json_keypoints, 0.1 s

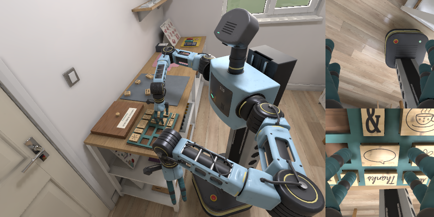R 384 -190 64, 0 0 -100, -54 -84 0, 70, tips 19 -43 131, 19 43 131, -19 43 131, -19 -43 131. L 431 287 181, 0 0 -100, 0 -100 0, 112, tips 19 66 131, 19 -66 131, -19 -66 131, -19 66 131. Base. Camera 464 582 777, -9 -77 -64, -97 22 -12
{"right": {"points": [384.0, -189.7, 184.4, 408.4, -151.7, 64.6, 360.5, -227.4, 64.3], "thumb": [18.7, -42.9, 130.6], "index": [18.6, 42.8, 131.0], "middle": [-18.6, 43.1, 130.9], "ring": [-18.6, -42.5, 131.0]}, "left": {"points": [431.3, 286.8, 300.5, 431.1, 220.8, 180.6, 431.0, 352.5, 180.4], "thumb": [18.6, 66.1, 131.0], "index": [18.6, -66.1, 131.0], "middle": [-18.6, -66.1, 131.0], "ring": [-18.6, 66.1, 131.0]}, "base": [0.0, 0.0, 0.000]}

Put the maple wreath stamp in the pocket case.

{"right": {"points": [384.4, -189.3, 211.5, 408.4, -151.5, 91.5, 360.6, -227.1, 91.5], "thumb": [18.7, -43.4, 130.6], "index": [18.6, 43.1, 131.0], "middle": [-18.6, 42.9, 130.9], "ring": [-18.6, -42.9, 131.0]}, "left": {"points": [431.4, 286.9, 300.5, 431.2, 220.9, 180.6, 431.1, 352.6, 180.4]}, "base": [0.0, -0.1, 0.000]}
